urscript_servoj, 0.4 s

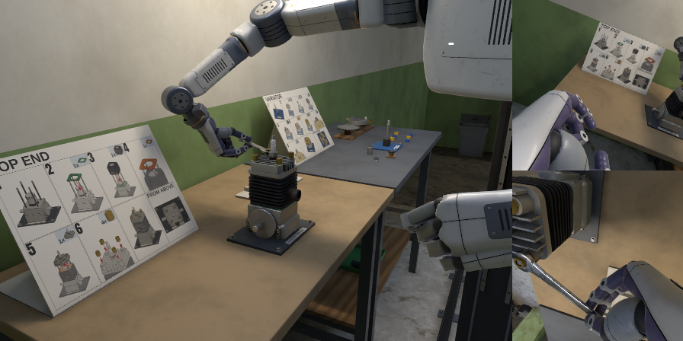R joints 80 66 -120 65 107 -100 -4, 296 -536 204, -99 7 -12, 12 7 -99, 0, tips 16 38 124, 24 54 125, 7 53 125, -10 43 56, -22 42 51. L joints 2 30 2 110 89 -82 5, 411 161 251, -41 -71 -57, -86 50 0, 17, tips 17 -24 107, 17 -70 108, 6 -44 74, -10 -40 66, -22 -39 60. Torso joints 902. Base. Camera 839 453 469, -48 -83 -29, -86 50 0
servoj([1.3971, 1.1565, -2.0905, 1.1337, 1.8602, -1.7424, -0.0697]) # right
rq_move(254) # right
set_thumb([0.016, 0.038, 0.124]) # right
set_index([0.024, 0.054, 0.125]) # right
set_middle([0.007, 0.053, 0.125]) # right
set_ring([-0.010, 0.043, 0.056]) # right
set_little([-0.022, 0.042, 0.051]) # right
servoj([0.0369, 0.5165, 0.0339, 1.9125, 1.5458, -1.4318, 0.0827]) # left
rq_move(209) # left
set_thumb([0.017, -0.024, 0.107]) # left
set_index([0.017, -0.070, 0.108]) # left
set_middle([0.006, -0.044, 0.074]) # left
set_ring([-0.010, -0.040, 0.066]) # left
set_little([-0.022, -0.039, 0.060]) # left
set_torso([0.902])
set_base([0.000, 0.000, 0.0000])

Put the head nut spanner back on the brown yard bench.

servoj([1.4037, 1.1407, -2.0905, 1.1451, 1.8287, -1.7459, -0.0924]) # right
rq_move(255) # right
set_thumb([0.016, 0.047, 0.122]) # right
set_index([0.022, 0.048, 0.122]) # right
set_middle([0.006, 0.051, 0.123]) # right
set_ring([-0.011, 0.042, 0.056]) # right
set_little([-0.021, 0.041, 0.051]) # right
servoj([0.0358, 0.5166, 0.0342, 1.9148, 1.5454, -1.4314, 0.0836]) # left
set_thumb([0.017, -0.024, 0.106]) # left
set_middle([0.006, -0.043, 0.073]) # left
set_little([-0.021, -0.039, 0.060]) # left
set_base([0.000, 0.000, -0.0001])
